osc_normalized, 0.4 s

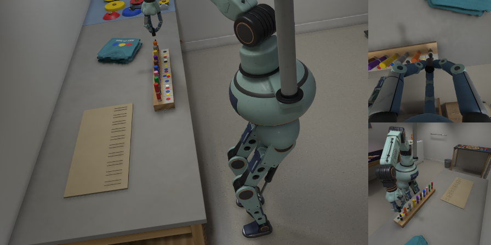R 397 -520 955, 9 -1 -100, -60 -80 -4, 13, tips 0 -14 146, 13 7 146, -12 7 146. Base. Camera 226 1161 1720, 4 -77 -64, -99 5 -13

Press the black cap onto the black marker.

[-0.018, -0.024, -0.069, 0.007, -0.004, -0.013, 0.76, 0.000, 0.000, 0.000, 0.000, 0.000, 0.000, 0.000, 0.000, 0.000, 0.000, 0.000, 0.000]
